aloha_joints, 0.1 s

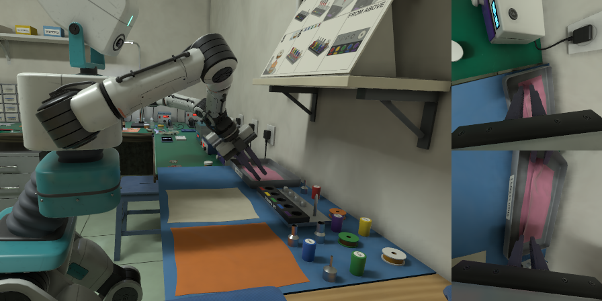R joints 117 4 -124 94 -106 62 13, 585 -16 38, 63 -8 -77, 77 -9 63, 16. L joints 96 45 -100 106 58 -63 -26, 607 178 39, 63 -8 -78, 77 -9 63, 16. Torso joints 205. Base. Camera 132 -877 326, 35 91 -21, 94 -34 4
[1.678, 0.789, -1.738, 1.855, 1.009, -1.097, -0.448, 0.12, 2.040, 0.070, -2.160, 1.639, -1.856, 1.077, 0.233, 0.13, 0.205, 0.000, 0.000, 0.000]

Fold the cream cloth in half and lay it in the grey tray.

[1.705, 0.804, -1.724, 1.888, 1.053, -1.138, -0.458, 0.16, 2.071, 0.082, -2.132, 1.667, -1.816, 1.100, 0.219, 0.15, 0.205, 0.000, 0.000, 0.000]
